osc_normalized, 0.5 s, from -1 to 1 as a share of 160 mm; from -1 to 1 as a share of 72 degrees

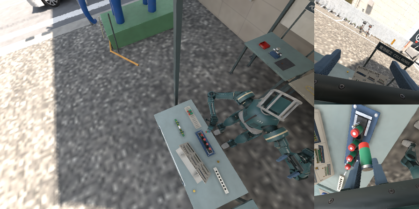R 464 -84 183, 17 28 -94, -81 -50 -30, 25. L 316 400 646, 99 8 -7, 9 -96 28, 110. Base. Camera 1011 118 1743, -7 -45 -89, -92 37 -12

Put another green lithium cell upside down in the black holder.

[0.203, 0.452, -0.010, 0.166, 0.166, -0.169, 0.69, 0.000, 0.000, 0.000, 0.000, 0.000, 0.000, -1.00, 0.000, 0.000, 0.000]
